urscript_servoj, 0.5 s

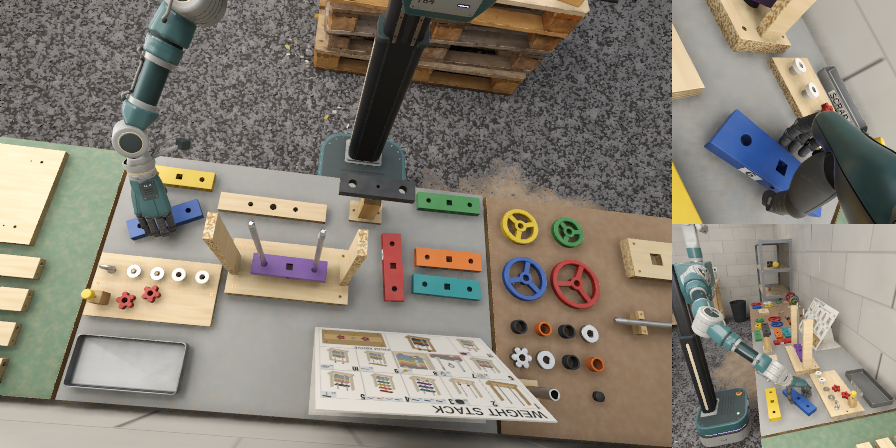R joints 32 66 -63 47 141 -34 -91, 484 -573 23, 9 -14 -99, 89 46 1, 58, tips 15 10 124, 22 83 126, 4 83 125, -12 84 122, -28 86 110. Torso joints 762. Base. Camera 791 -202 933, -35 7 -93, -8 99 10
servoj([0.5654, 1.1601, -1.1065, 0.8259, 2.4669, -0.5926, -1.5944])
rq_move(101)
set_thumb([0.015, 0.010, 0.124])
set_index([0.022, 0.083, 0.126])
set_middle([0.004, 0.083, 0.125])
set_ring([-0.012, 0.084, 0.122])
set_little([-0.028, 0.086, 0.110])
set_torso([0.762])
set_base([0.000, 0.000, 0.0000])

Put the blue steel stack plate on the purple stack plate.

servoj([0.5627, 1.1356, -1.0947, 0.7870, 2.4694, -0.6110, -1.6214])
rq_move(133)
set_thumb([0.015, 0.018, 0.124])
set_index([0.021, 0.075, 0.126])
set_middle([0.004, 0.075, 0.125])
set_ring([-0.012, 0.076, 0.122])
set_little([-0.028, 0.079, 0.110])
set_base([0.000, 0.000, 0.0001])
